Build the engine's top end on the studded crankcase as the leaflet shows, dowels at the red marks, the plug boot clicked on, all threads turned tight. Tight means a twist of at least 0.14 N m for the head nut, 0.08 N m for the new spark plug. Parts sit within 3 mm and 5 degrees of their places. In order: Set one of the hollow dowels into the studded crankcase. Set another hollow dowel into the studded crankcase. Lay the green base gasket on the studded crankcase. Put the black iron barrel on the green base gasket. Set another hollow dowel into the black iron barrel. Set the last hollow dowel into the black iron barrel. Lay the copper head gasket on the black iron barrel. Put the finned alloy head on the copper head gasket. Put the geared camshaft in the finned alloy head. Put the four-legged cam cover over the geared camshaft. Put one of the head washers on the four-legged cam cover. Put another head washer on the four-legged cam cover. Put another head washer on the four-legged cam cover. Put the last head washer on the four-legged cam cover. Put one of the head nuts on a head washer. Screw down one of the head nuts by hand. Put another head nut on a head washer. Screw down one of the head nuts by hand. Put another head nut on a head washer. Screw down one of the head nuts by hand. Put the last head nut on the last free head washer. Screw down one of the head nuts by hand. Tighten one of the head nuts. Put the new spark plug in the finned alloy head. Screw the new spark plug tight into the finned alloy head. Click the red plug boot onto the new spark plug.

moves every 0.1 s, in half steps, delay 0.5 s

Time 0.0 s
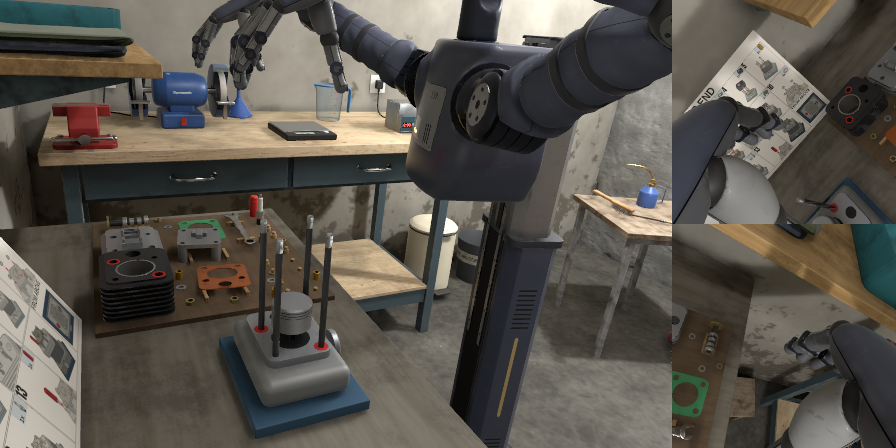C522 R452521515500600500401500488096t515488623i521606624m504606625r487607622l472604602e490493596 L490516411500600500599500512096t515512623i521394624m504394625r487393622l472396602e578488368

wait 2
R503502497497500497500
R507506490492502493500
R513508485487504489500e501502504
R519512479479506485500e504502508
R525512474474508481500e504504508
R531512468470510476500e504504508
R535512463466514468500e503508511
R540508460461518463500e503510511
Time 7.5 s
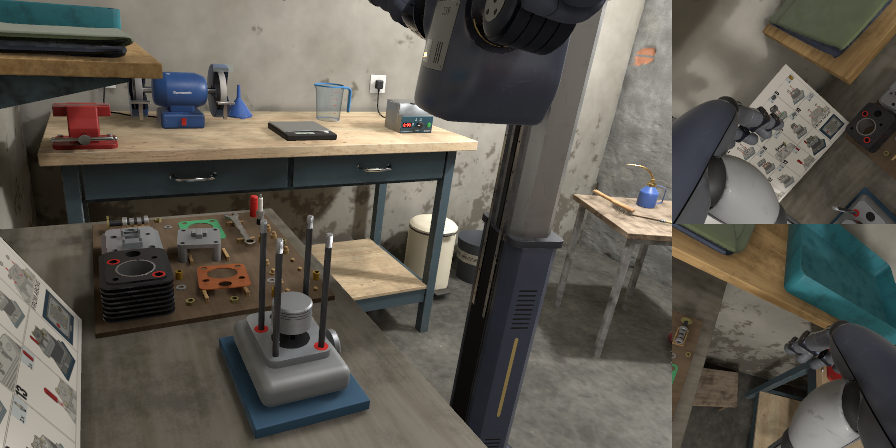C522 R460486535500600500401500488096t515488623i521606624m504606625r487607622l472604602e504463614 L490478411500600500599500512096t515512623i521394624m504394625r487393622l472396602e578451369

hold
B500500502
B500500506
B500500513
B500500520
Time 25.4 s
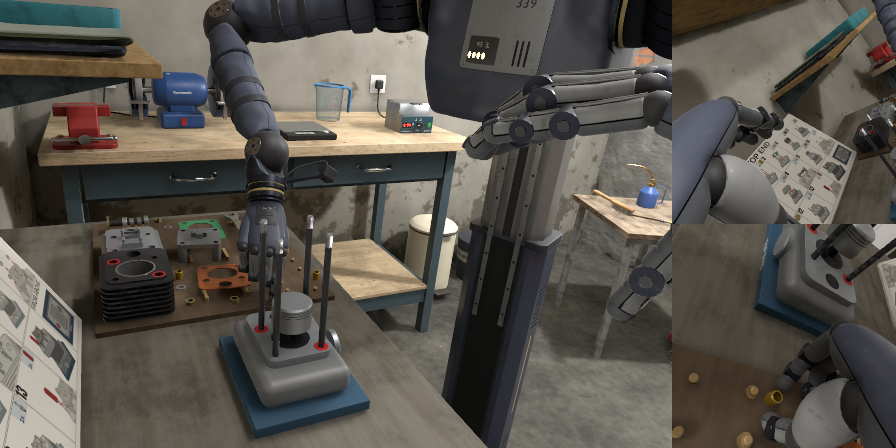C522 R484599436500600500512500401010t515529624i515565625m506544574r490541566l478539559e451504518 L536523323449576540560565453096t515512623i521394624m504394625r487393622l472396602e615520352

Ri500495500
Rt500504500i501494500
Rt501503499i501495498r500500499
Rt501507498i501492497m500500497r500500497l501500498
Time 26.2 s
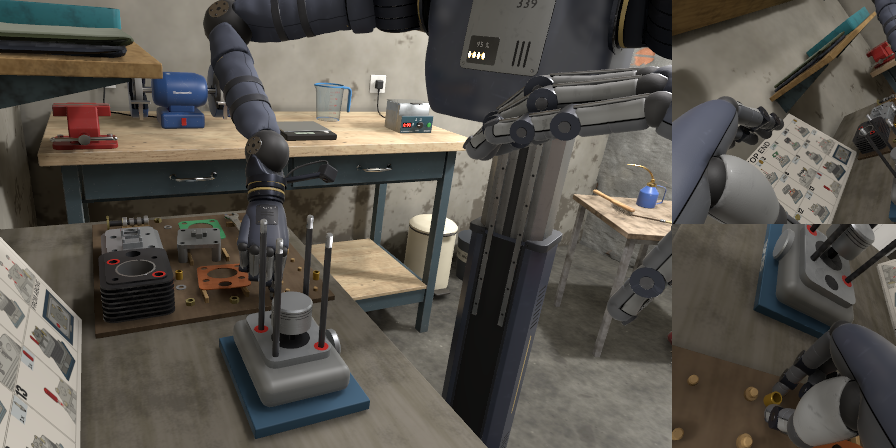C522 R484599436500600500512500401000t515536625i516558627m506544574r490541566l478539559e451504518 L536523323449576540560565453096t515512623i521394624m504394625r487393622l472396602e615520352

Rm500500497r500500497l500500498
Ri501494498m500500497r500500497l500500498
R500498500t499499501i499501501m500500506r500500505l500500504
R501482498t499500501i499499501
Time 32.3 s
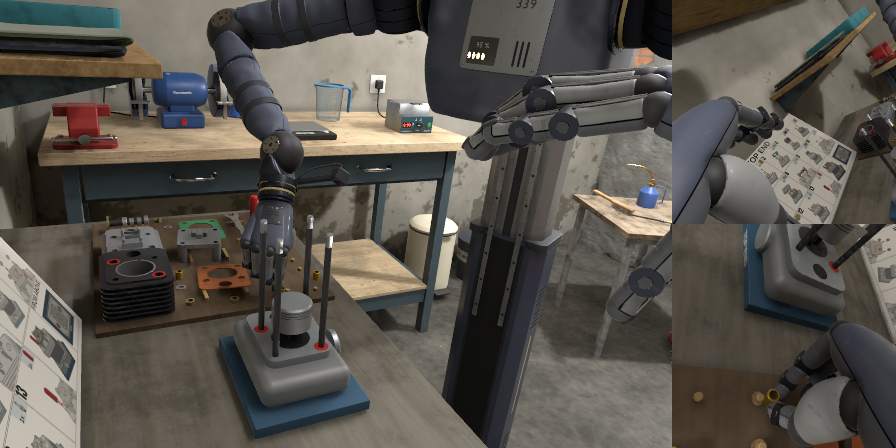C522 R485599436500600500494500400000t513540624i516556626m506544570r490540562l479539556e452508519 L536523323449576540560565453096t515512623i521394624m504394625r487393622l472396602e615520352

Rt502484502i498514500m500500508r500501505l500499505
Rt503483502i499514501
Rt502488501i499512500r500500504l500500504
Rt500496500i499509500l500500502
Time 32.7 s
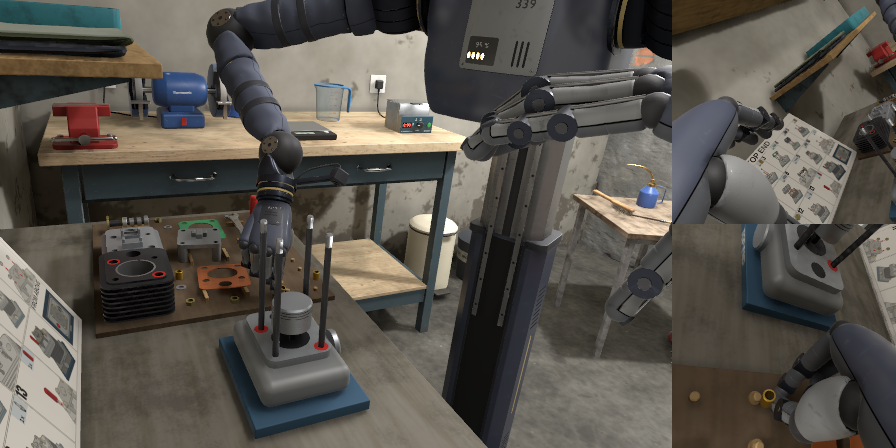C522 R485599436500600500494500400000t513544622i517552625m506544566r490540559l479540553e452508519 L535523323449576540560565453096t515512623i521394624m504394625r487393622l472396602e615520352

Ri499507500r500500502
hold
Rt500505499i500499500
Rt500509498i501493499m500500497r500500498l501501498
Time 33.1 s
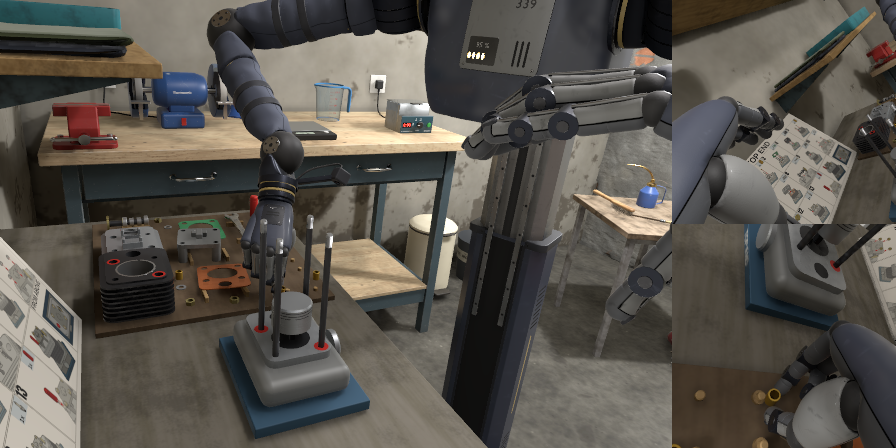C522 R486600437500600500494500400007t515531624i516562625m506544573r490540563l479539557e452508520 L536523323449576540560565453096t515512623i521394624m504394625r487393622l472396602e615520352

Rt501511498i502490499r500500497
Ri501492499m500500497l501500497
R500498500m500500497r500500497l500500498
R500486500499498502500t499491502i498504501m500500502r499500502l500500502
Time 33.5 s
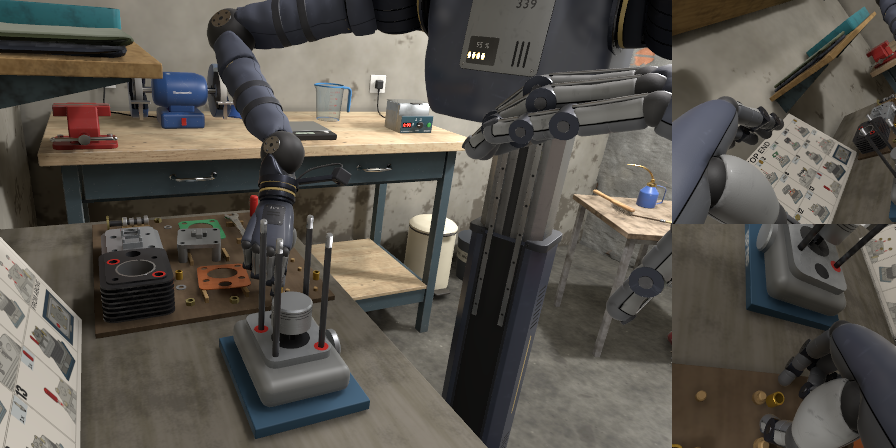C522 R486600437500600500494500400016t515526624i515571625m506544574r490540566l478539559e452508519 L536523323449576540560565453096t515512623i521394624m504394625r487393622l472396602e615520352

R502472501501496504500t499489503i499505502m500500502l500500502
R505466504500490513500r500500502
R511466505499482525500t500497500m500500502r500500502l500500502
R517472512497476535500e497494495
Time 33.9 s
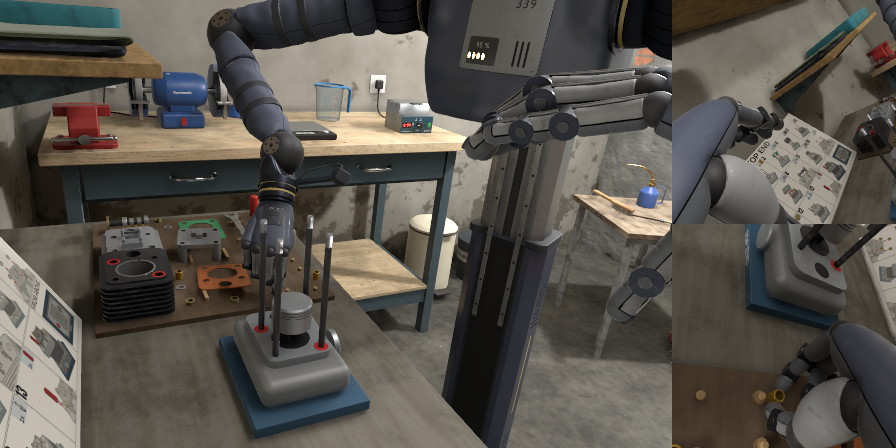C522 R485600437500600500494500400001t516537622i516562624m506544571r491540563l479539557e452508519 L536523323449576540560565453096t515512623i521394624m504394625r487393622l472396602e615520352

R522476515498472541500r500500501
R522482515496472539500
R521494515494476534500
R513514512494480527500
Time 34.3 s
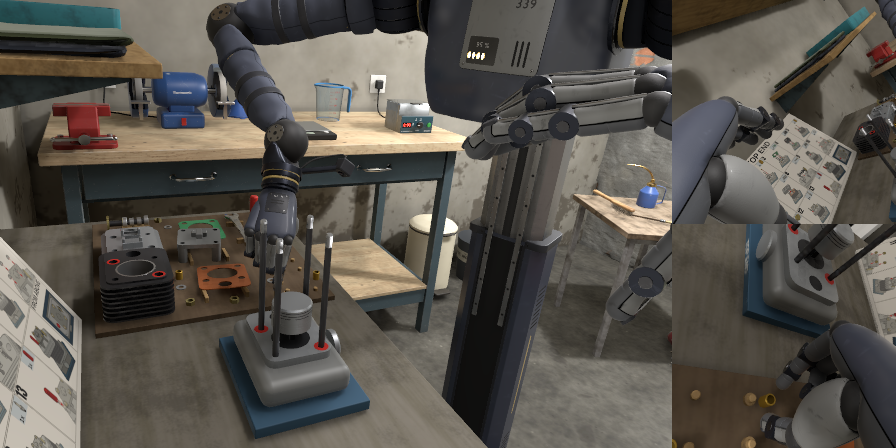C522 R486594437493600500500500400014t515527625i515567626m507544572r490540565l479539558e451505520 L536523323449576540560565453096t515512623i521394624m504394625r487393622l472396602e615520352

R510530509496484520500
R503536503496492511500
R502532501
R500518500
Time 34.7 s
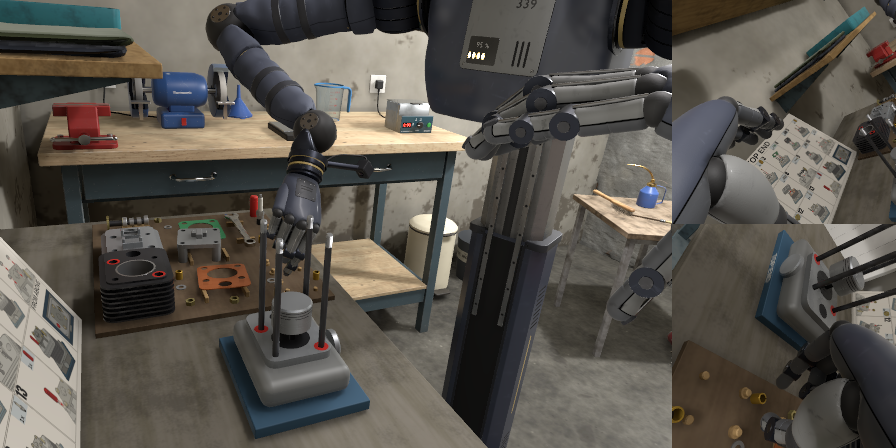C522 R489589440466594493520500402013t515527624i515567626m507544574r490540566l479539560e451506520 L536523323449576540560565453096t515512623i521394624m504394625r487393622l472396602e615520352

hold
hold
R498498499500494500500
R494494500500488500500
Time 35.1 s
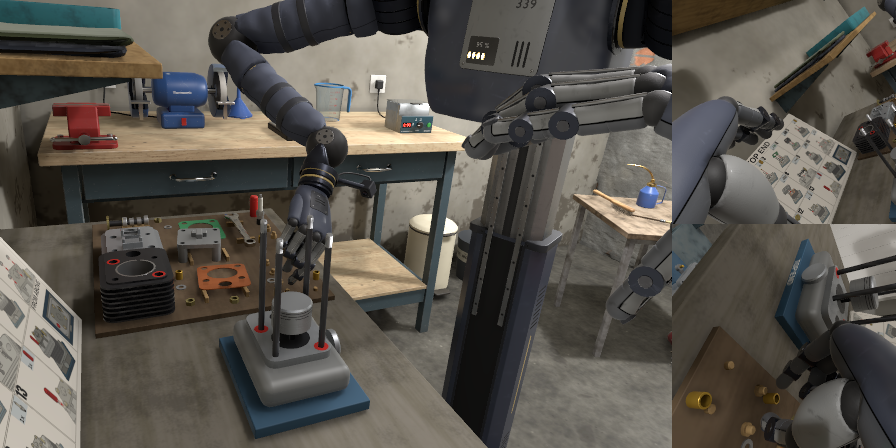C522 R490595441455588486529500404013t515527624i515567626m507544574r490540566l479539560e453511518 L536523323449576540560565453096t515512623i521394624m504394625r487393622l472396602e615520352

R492496500500484500500
R491498501500482500500
R491502501501484498500
R493504502501486498500
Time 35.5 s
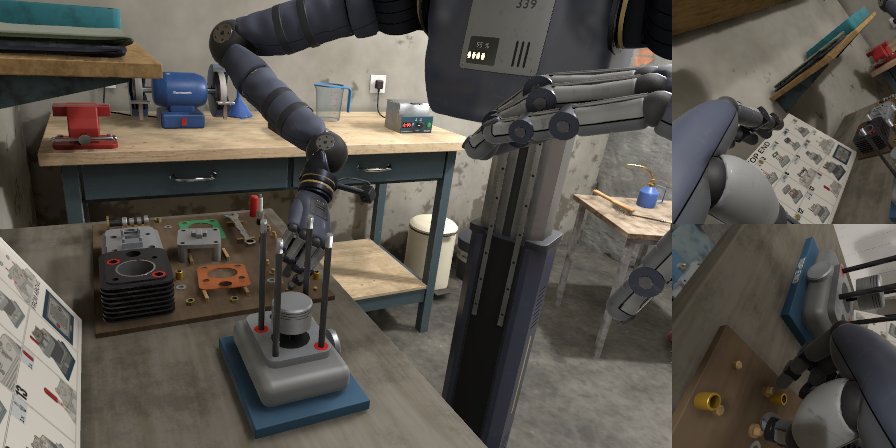C522 R490596441455588486529500404013t515527624i515567626m507544574r490540566l479539560e453513518 L536523323449576540560565453096t515512623i521394624m504394625r487393622l472396602e615520352

R497504501
hold
hold
R494504492
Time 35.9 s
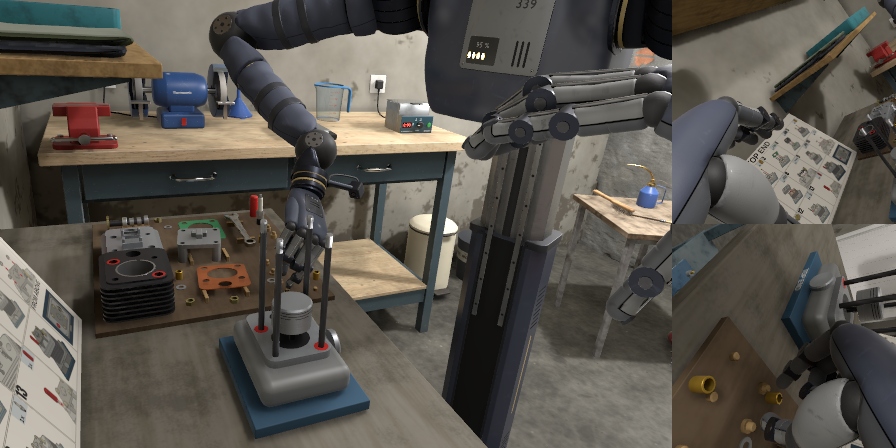C522 R489596441456588481539500408013t515527624i515567626m507544574r490540566l479539560e453509521 L536523323449576540560565453096t515512623i521394624m504394625r487393622l472396602e615520352

R488508484e496500480
R487510481
R489510482
R490512484
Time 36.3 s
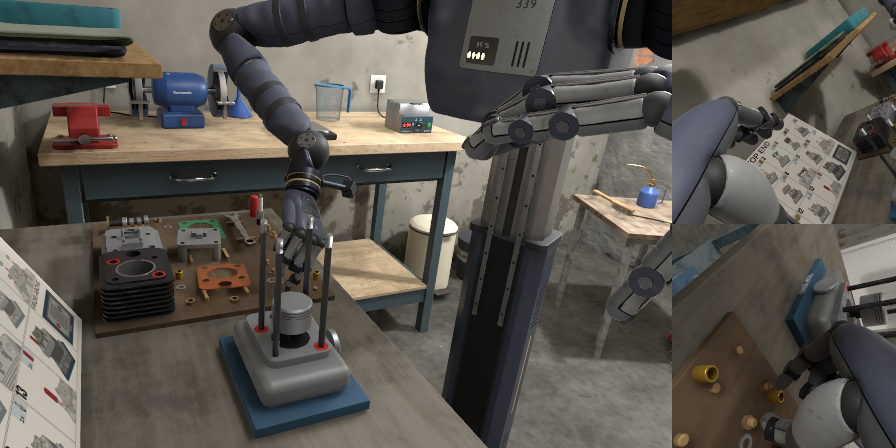C522 R488596441458588479545500411013t515527624i515567626m507544574r490540566l479539560e452508522 L536523323449576540560565453096t515512623i521394624m504394625r487393622l472396602e615520352

R493510487
R495506494
hold
hold
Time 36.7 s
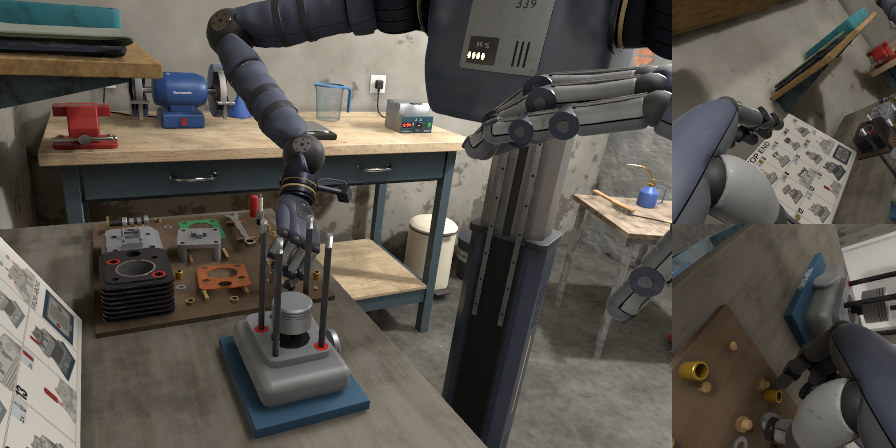C522 R486598438458588479545500411013t515527624i515567626m507544574r490540566l479539560e452508519 L536523323449576540560565453096t515512623i521394624m504394625r487393622l472396602e615520352

Rt500503501i500495500
Ri500494500
Rt500504500i500494500
Rt500506500i501493500
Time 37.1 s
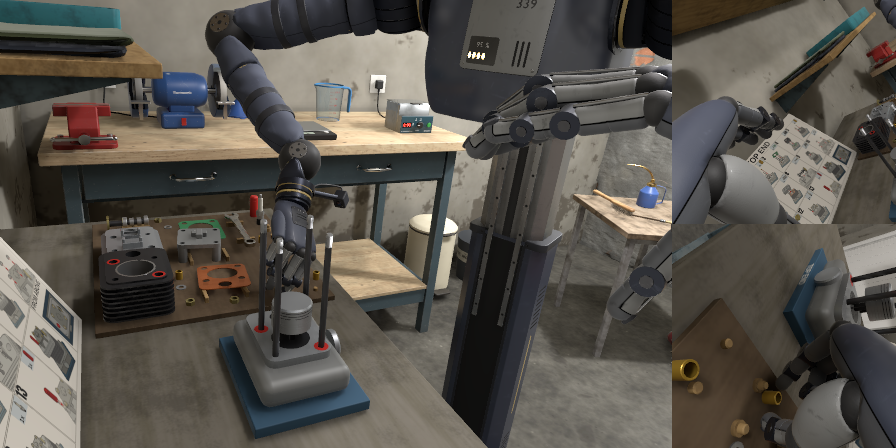C522 R485599435459588479545500411012t515527624i515566626m507544574r490540566l479539560e452509517 L536523323449576540560565453096t515512623i521394624m504394625r487393622l472396602e615520352

Rt500506500i501493500
Rt500505500i501492499
Rt500506500i501491499
Rt500506500
R499504504t500505500
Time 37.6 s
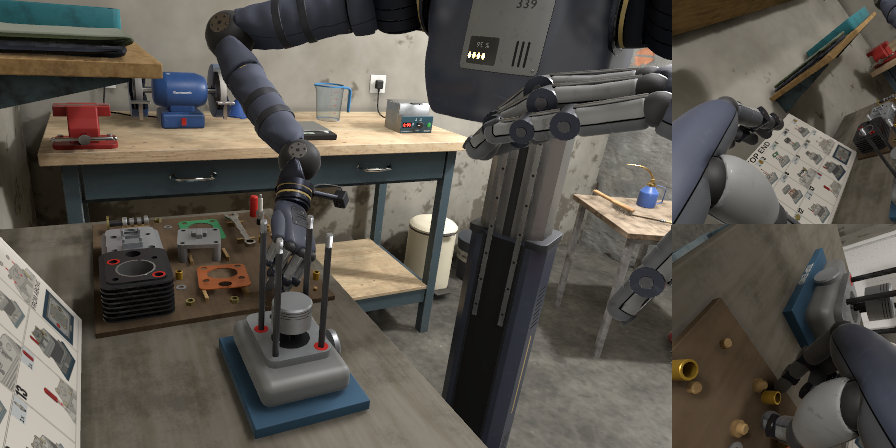C522 R485599435458588479545500411009t515529625i515562626m507544574r490540566l479539560e452509517 L536523323449576540560565453096t515512623i521394624m504394625r487393622l472396602e615520352

Rt500503499i501495499
Rt501507497i502491497m500500499r500500499l500500499
Rt501511496i502486495m500500497r500500497l500500497
Ri502489496l501500497
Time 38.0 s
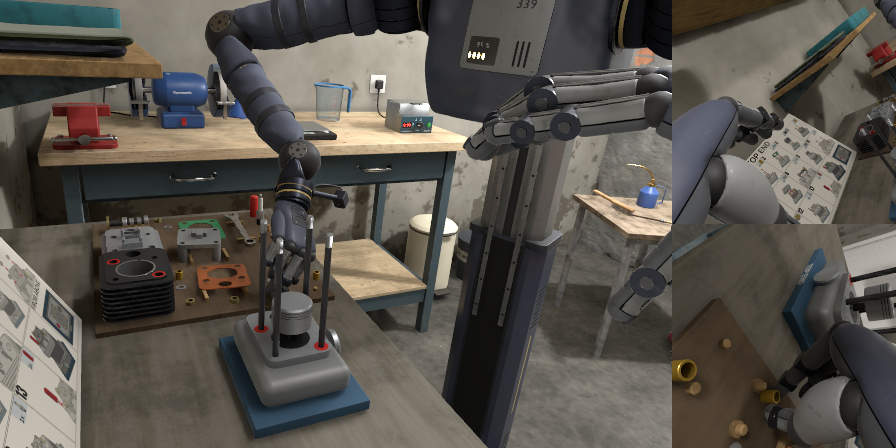C522 R485599435458588478545500411000t515536625i516556626m507544574r490540566l479539560e452509517 L536523323449576540560565453096t515512623i521394624m504394625r487393622l472396602e615520352

Rt502513497i502489496m500500497r500500497
Rt501506499i500498500m500500497r500500497l501501498
Rt501504499i499501500r500501498l500501498
Rt501503499m500500501r500500501l500500501
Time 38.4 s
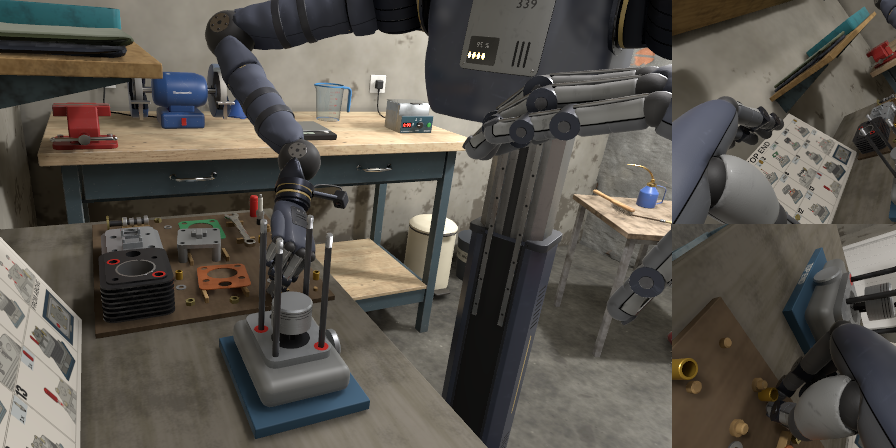C522 R485599435458588478545500411000t515540625i516552626m507544574r490540566l479539560e452509517 L536523323449576540560565453096t515512623i521394624m504394625r487393622l472396602e615520352

Ri500501500m500500503
Rt501500500i499504501r500500502
Rt502493500i499511501m500500503r500500502l500500502
Rt501489499i498516501m500500503r500500502
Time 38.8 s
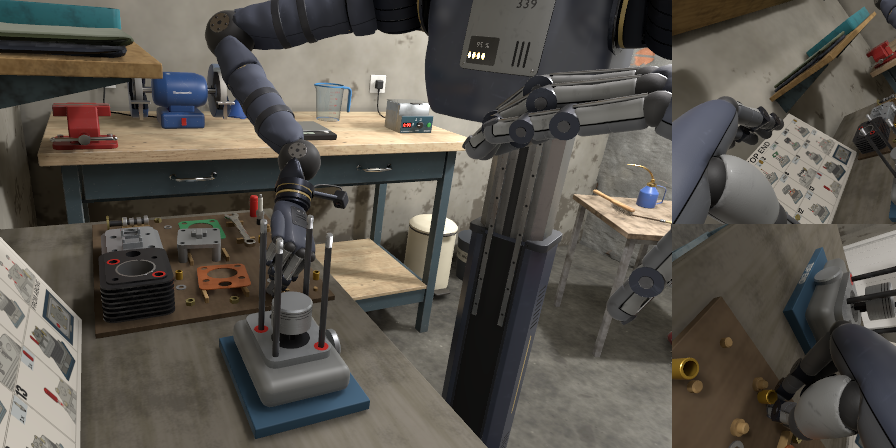C522 R485600435458588479545500411000t514540625i517549625m507544570r490540562l479540556e452509517 L536523323449576540560565453096t515512623i521394624m504394625r487393622l472396602e615520352

Rt501490500i498517500r500500502
Ri498515499l500499501
Rt500497500i499511499
Rt501497500i500505500
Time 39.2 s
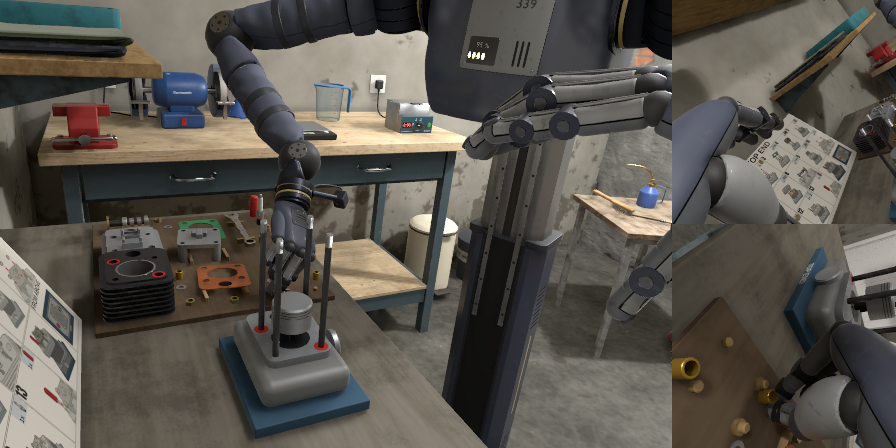C522 R485600435458588479545500411000t514539625i517550625m507544572r490540563l479540557e452509517 L536523323449576540560565453096t515512623i521394624m504394625r487393622l472396602e615520352

Rt501497500i500498501
Ri500496501
Rt501499500i501500500
Rt501505499i501496499m500500499r500500499l500500499
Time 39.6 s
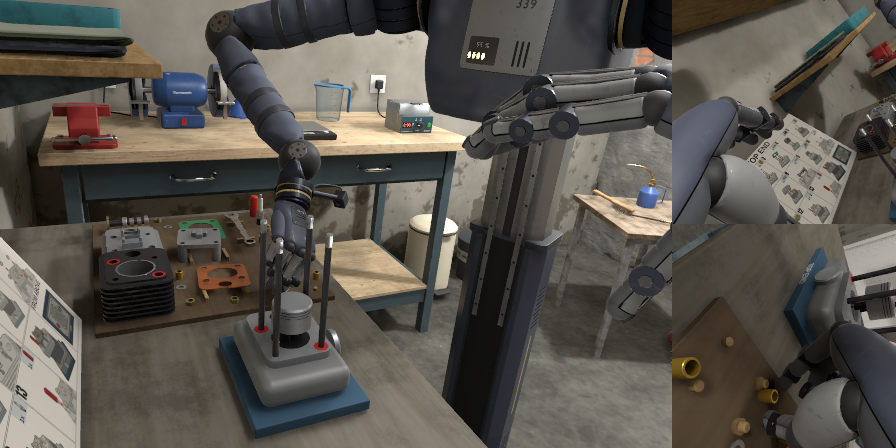C522 R485600436458588479545500411010t514530625i515566625m507544574r490540566l479539559e452509517 L536523323449576540560565453096t515512623i521394624m504394625r487393622l472396602e615520352

Rt501510498i501492498m500500497r500500497l501500497
R500500500t501510498i501491498
R500486500500502500500m500500497r500500497l501501497
R501470498499508502500t501500500i500499500m500500497r500500497l501501497
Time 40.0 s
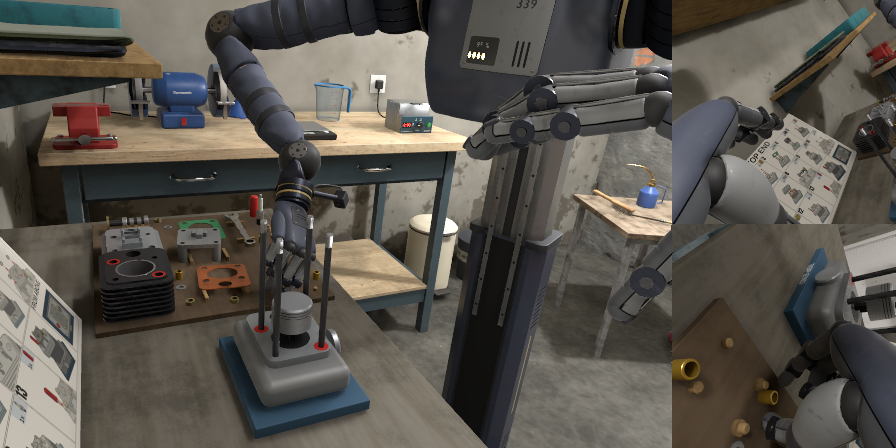C522 R485600435458588479545500411014t514528624i515569626m507544574r490540566l478539559e452509517 L536523323449576540560565453096t515512623i521394624m504394625r487393622l472396602e615520352

R503464497499524502500t499490502i499505502m499500502r500500502l500500502
R508470494500540500500m499500502r500500502l500499503
R515476492500552500500m500500502e504532455
R517482493500550500500m500500502r500500502l500500502e504536447
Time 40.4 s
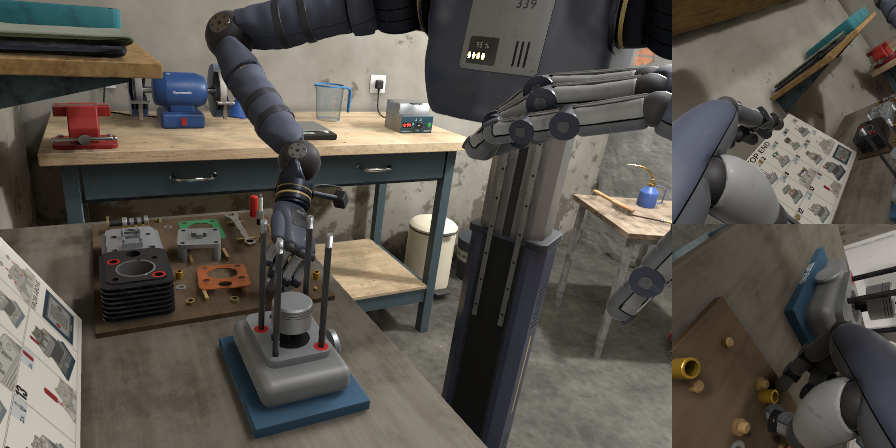C522 R485599435458588479545500411001t515536622i516562624m507544572r490540563l479539557e452509517 L536523323449576540560565453096t515512623i521394624m504394625r487393622l472396602e615520352

R509492497500528500500e506524468
hold
Rm500500501
R499500502500500500500
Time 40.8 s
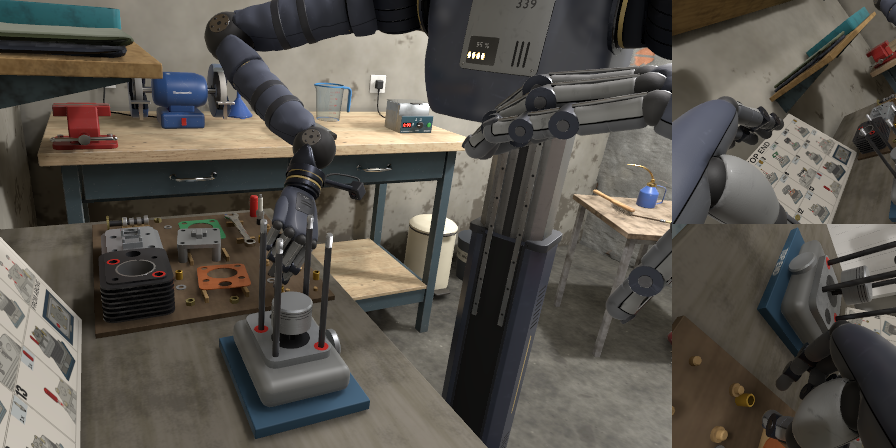C522 R485593435455588488524500403011t515529624i515566625m506544572r491540564l479539558e452509516 L536523323449576540560565453096t515512623i521394624m504394625r487393622l472396602e615520352

hold
hold
hold
hold
